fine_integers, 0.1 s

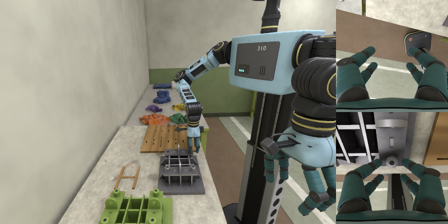R 322 -133 92, -2 0 -100, -44 -90 1, 36, tips 18 -26 131, 19 26 131, -19 26 131, -19 -26 131. L 422 379 311, 0 0 -100, -24 -97 0, 63, tips 19 39 131, 19 -40 131, -19 -40 131, -19 40 131. Base. Camera 757 512 583, -39 -85 -35, -90 43 -3
32167,-13305,9161,30510,-7092,-299,3640,1825,-2640,13086,1857,2620,13095,-1857,2574,13075,-1857,-2579,13083,42232,37883,31130,-31153,3805,18,6294,1858,3942,13051,1857,-3972,13074,-1857,-3970,13083,-1857,3965,13077,0,0,0

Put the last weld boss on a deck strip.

31909,-14600,12629,30508,-7097,-314,3653,1824,-2642,13087,1857,2584,13088,-1857,2590,13068,-1857,-2513,13096,42235,37891,31125,-31137,3803,20,6267,1858,3922,13050,1857,-3996,13080,-1857,-3995,13089,-1857,3991,13085,8,-20,-2
